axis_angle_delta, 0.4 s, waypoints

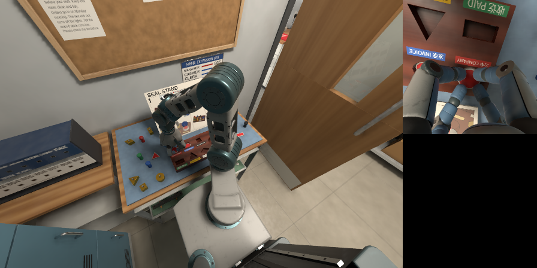R 428 94 56, 1 1 -100, 53 85 1, 23, tips 0 -22 155, 21 0 155, 0 20 155, -21 0 156. Base. Head -26 52. Camera 7 130 696, 55 -27 -79, -44 -90 0

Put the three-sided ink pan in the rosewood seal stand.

position: 0.1 0.4 1.3; rotation: -0.01 0.02 -1.00 2.0; gripper: 4.2; thumb: 0.0 -0.9 0.2; index: 1.1 0.0 0.2; middle: 0.0 1.1 0.2; ring: -1.1 0.0 0.2
base: 0.0 0.0 0.0
